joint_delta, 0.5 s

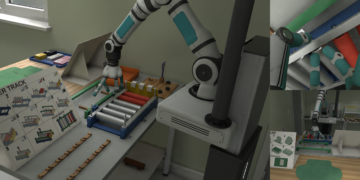R joints 4 37 104 0 39 166, 586 -38 96, 0 0 -100, -98 -17 0, 28, tips 0 -22 146, 113 -36 129, 13 18 146, -13 18 146, -113 -37 129. Torso joints 692. Base. Camera -289 1046 756, 51 -75 -42, -81 -58 7

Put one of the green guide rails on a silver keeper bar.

R499579411500507501501t500501500i500500500m500500500r500500500l500500500 B500500500
